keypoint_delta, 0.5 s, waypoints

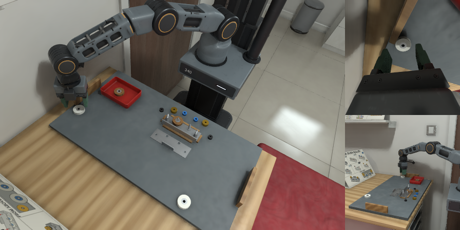R -277 655 547, -1 100 0, 99 1 13, 58. Camera 726, 9 78 62, 99 -12 0

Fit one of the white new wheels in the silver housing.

R501538500
